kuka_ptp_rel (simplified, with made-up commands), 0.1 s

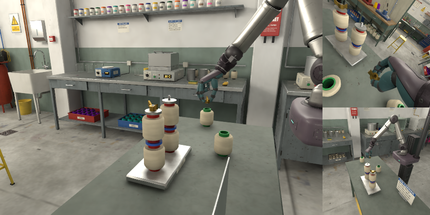R joints 44 28 11 111 54 37 -96, 474 -145 206, -5 14 -99, 94 34 0, 15, tips 15 32 124, 23 63 126, 6 61 125, -10 43 56, -22 42 51. Torso joints 810. Base. Camera 252 849 456, 40 -88 -28, -91 -41 -1

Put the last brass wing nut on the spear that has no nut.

PTP_REL {A1 -3.29, A2 -1.96, A3 -0.12, A4 0.54, A5 -0.06, A6 -2.44, A7 6.57}
GRIP(0.5)
